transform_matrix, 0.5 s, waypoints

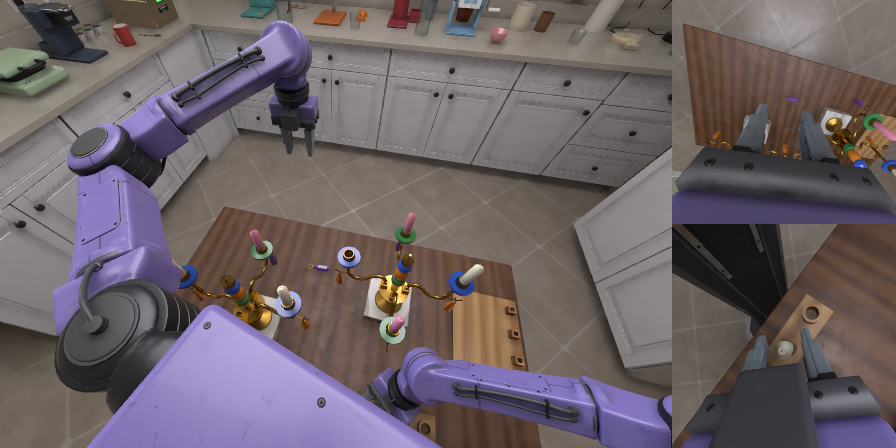R 139 -34 80, -49 27 -83, 49 87 0, 44. L 526 358 407, 0 0 -100, 32 -95 0, 42. Base. Head 29 54. Camera 114 35 808, 51 28 -81, 48 -88 0
right matrix: -0.722 0.485 -0.492 0.139 0.401 0.874 0.274 -0.034 0.564 0.001 -0.826 0.080; gripper: 0.044
left matrix: 0.948 0.319 0.002 0.526 0.319 -0.948 0.000 0.358 0.002 0.000 -1.000 0.407; gripper: 0.042
base: 0.000 0.000 0.000
head: 0.498 0.948

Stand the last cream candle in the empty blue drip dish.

right matrix: -0.723 0.486 -0.490 0.139 0.402 0.874 0.274 -0.034 0.562 0.002 -0.827 0.078; gripper: 0.000
left matrix: 0.948 0.320 0.002 0.526 0.320 -0.948 0.000 0.359 0.002 0.000 -1.000 0.407
head: 0.497 0.948
